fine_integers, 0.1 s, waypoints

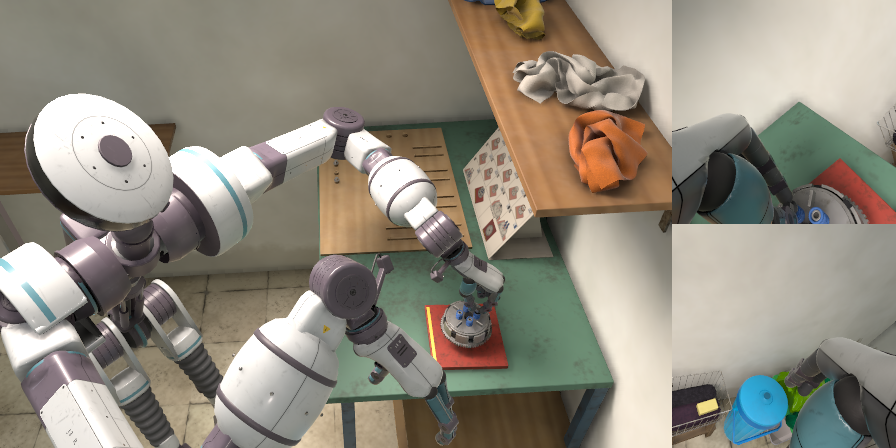R 687 100 458, 0 1 -100, 100 0 0, 119, tips 21 -14 152, 30 130 154, 6 130 155. L 560 582 128, 1 0 -100, -84 -54 0, 0, tips 20 -44 153, 24 -70 156, 9 -55 88. Base. Camera 959 -335 1351, -50 52 -69, 75 66 -4
68657,9989,45816,-22166,-22208,-56,11900,2132,-1357,15192,2993,12958,15361,575,13027,15451,56034,58155,12809,27553,-15075,137,0,1974,-4424,15311,2420,-7048,15551,881,-5535,8810,0,0,0

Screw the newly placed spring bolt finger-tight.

68636,10010,45865,-22215,-22207,-3,11900,2124,-1353,15192,2996,12954,15362,572,13022,15453,55991,58181,12737,27624,-14948,103,0,2071,-5565,14975,2719,-5850,15151,882,-5536,8823,-16,19,1
